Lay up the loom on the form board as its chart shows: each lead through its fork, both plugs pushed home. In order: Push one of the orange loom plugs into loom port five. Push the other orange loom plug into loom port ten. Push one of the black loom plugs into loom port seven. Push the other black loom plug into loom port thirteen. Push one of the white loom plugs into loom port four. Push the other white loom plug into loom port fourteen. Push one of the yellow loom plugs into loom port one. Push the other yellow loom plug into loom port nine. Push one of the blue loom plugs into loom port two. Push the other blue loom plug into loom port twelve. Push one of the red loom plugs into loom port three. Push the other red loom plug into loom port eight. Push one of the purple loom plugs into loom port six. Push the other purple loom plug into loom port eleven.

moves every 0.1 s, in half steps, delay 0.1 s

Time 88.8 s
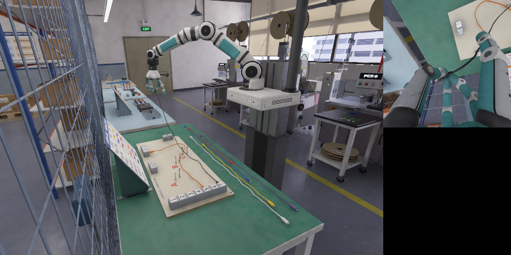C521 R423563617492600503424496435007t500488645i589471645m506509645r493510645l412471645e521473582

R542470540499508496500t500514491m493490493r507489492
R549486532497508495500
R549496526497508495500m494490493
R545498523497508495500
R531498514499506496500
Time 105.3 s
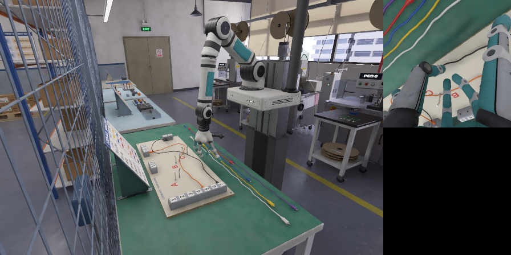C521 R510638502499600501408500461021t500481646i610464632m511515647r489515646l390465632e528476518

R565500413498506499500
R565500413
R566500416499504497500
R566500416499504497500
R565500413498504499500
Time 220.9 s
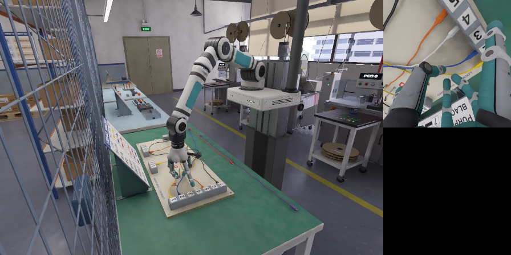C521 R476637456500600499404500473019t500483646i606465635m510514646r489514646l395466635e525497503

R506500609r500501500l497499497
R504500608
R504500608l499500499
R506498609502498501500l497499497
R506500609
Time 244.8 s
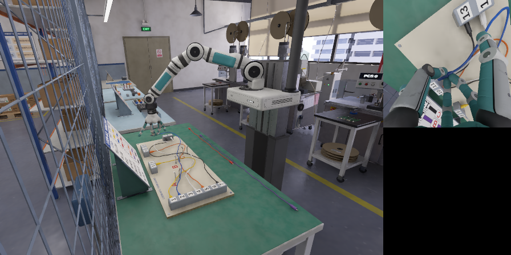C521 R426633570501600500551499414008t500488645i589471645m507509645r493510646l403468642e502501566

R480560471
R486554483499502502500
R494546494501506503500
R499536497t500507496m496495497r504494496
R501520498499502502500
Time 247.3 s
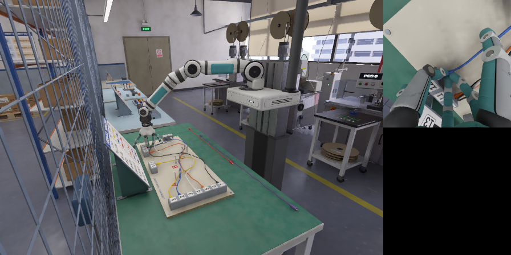C521 R416650563500600500550500413005t500490644i594469642m509509646r497509644l404469642e496524561

Rt500500499m501501500r500501500l500500501
Rt500500499
Rt500500499m500501500r499501500
Rt500498500m501503500r498503500
Rt500497500l500500499
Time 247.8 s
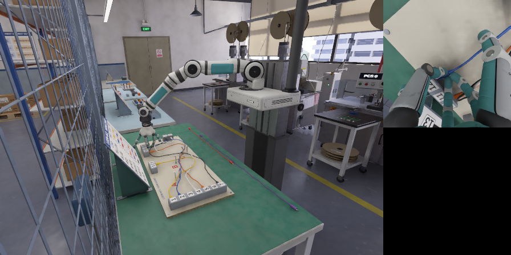C521 R416650563500600500550500413009t500488644i591470643m511510646r496510645l403469642e496524561

hold
Rl500500499
hold
Rt500501500
Rt500502500
hold
Rl500500501
Rt500500499m501501500r499501501
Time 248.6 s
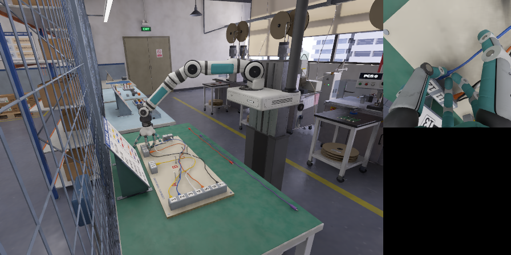C521 R416650563500600500550500413013t500486645i591470643m512512646r495512644l404469641e496524561

Rt500494501i508497496m502504500r493506502l493498496
Rt500491502i515495491m501505500r491507502l491497494
Rt500493502r489508502l489496491
Ri511497492r488507503
Ri508498494r488507503l493498494
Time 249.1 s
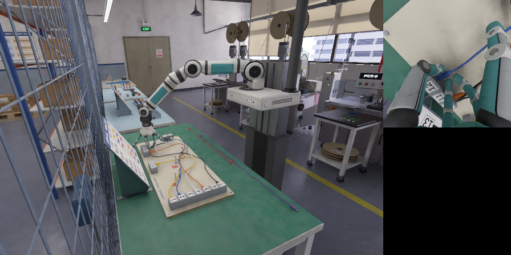C521 R417650563500600500550499413024t500479646i604466636m513517646r493516644l395466637e496524561

Ri506498495m500501500r487506504
Ri505498496l494498495
Rr486505504l494498494
Rr486505504l496499496
Rr485505504l497499497
R497494495t500501500m499499500r490503503
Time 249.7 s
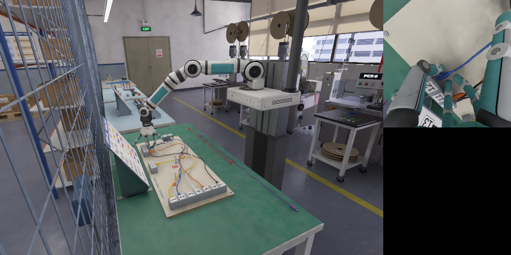C521 R417650563500600499550499414026t500478646i613463629m513517646r491518645l390465632e496524561

R501470496t500503500m498497500r497498502
R509442497502504501500t500502499m499498499r497499500
R536432492502512501500t500511494i498501502m494492495r506491495l500500499
R563440486500522500500t500520488i495502505m489485490r513484489l503501502
R580464479501532498500t500498502i500500499m501501501r500501501l497499497
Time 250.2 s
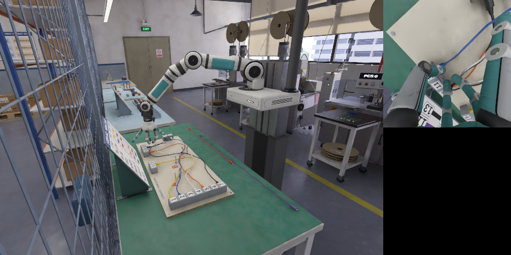C521 R422639562500600500545500411016t500485643i612463630m509513644r489514644l391465633e498512561

R587488475501536498500t500491505i501500499m504505504
R589500471501536498500t500497503i500500499m499500501r501500501l495498496
R589500471501538498500t500496503i502499498m502504503r498503503l495498496
R589500471501538498500t500502499i501500500m499499499r501498499l498499497
R591498472501536498500t500495502i502499498m503504502r498503502l498499498
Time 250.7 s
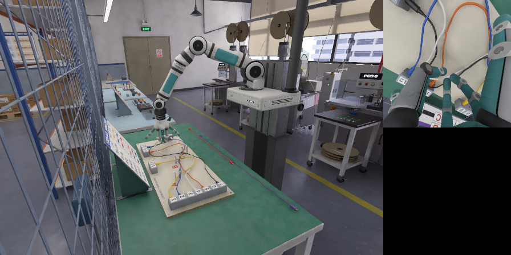C521 R445637555500600501512501401014t500485645i611464630m509512645r491513645l389464631e505493557

R591500472501536498500t500497501l498499498
R589500471500538500500
R589500471500538500500
R590500474501536498500
R590500474501536498500
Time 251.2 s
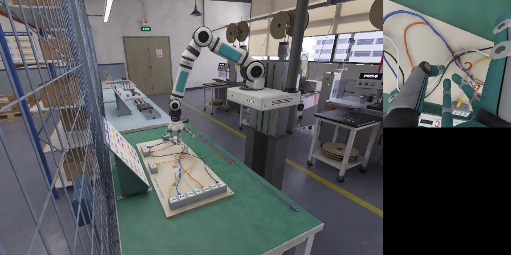C521 R467637547501600501480501402020t500482646i612463629m511514646r489515646l387463629e511482551

R588500473501538498500
R589500471501538498500
R589500471500536500500
R588502473500536500500
R588500473499538497500
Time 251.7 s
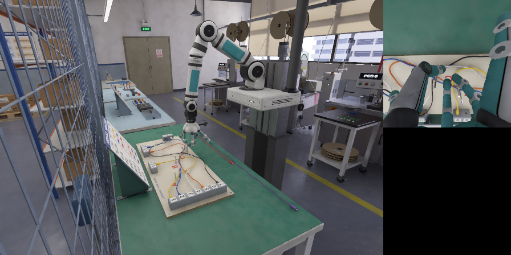C521 R494638538502600501445502417021t500481646i613463629m511515646r489515646l387463629e516476544

R590500474499538497500
R590500474500536500500
R588500473502536501500
R588500473503538499500
R588502473503538499500
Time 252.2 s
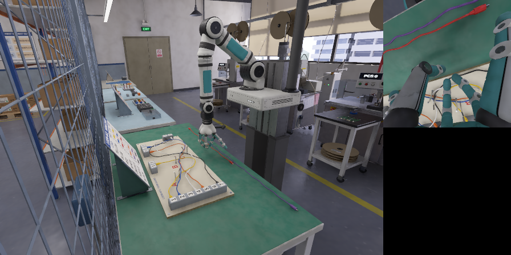C521 R518638531502600501419503442021t500481646i613463629m511515646r489515646l387463629e521474534

R588504473501536498500
R591510472501532498500
R587520475503528497500
R571522480505522497500
R552520487503514499500
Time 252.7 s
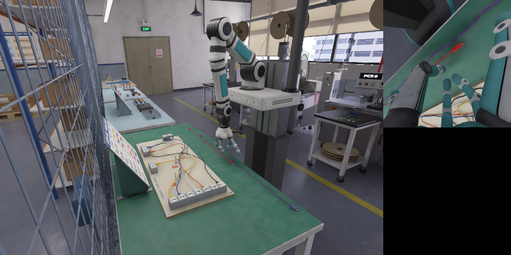C521 R542642523504600504405505469021t500481646i613463629m511515646r489515646l387463629e529477515

R529512494501506498500
hold
hold
hold
hold
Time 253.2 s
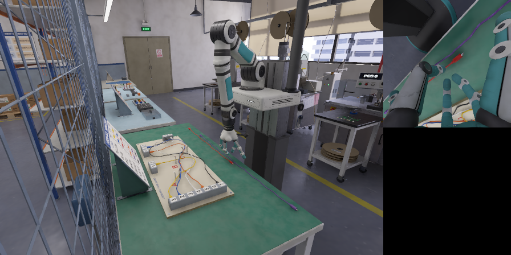C521 R547644521505600505404506474021t500481646i613463629m511515646r489515646l387463629e532481507

hold
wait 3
R506522487496504505500
R510546474491506508500
R510554476492504506500
R503548484494502505500
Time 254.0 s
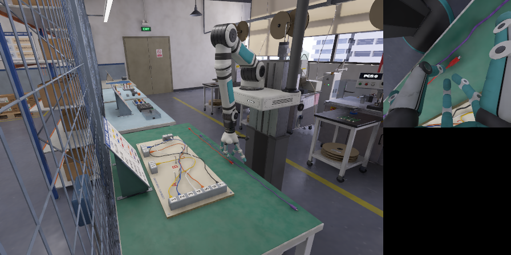C521 R548649518502600502403503476021t500481646i613463629m511515646r489515646l387463629e533487502

R498536493
R494524498
R496512501
hold
hold
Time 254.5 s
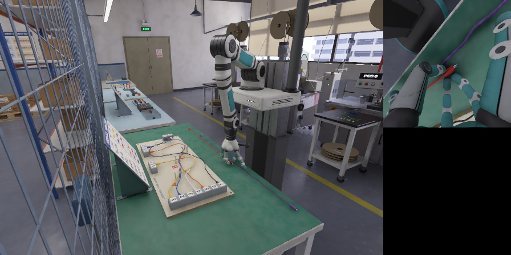C521 R547657515501600500403501476020t500482646i613463629m511514646r489514646l387463629e531496497

Rm500502501
hold
Rt500500501m499501501r500500501
Rt500504501m497498501r502497501
hold
Rt500503500m498499500r501498500
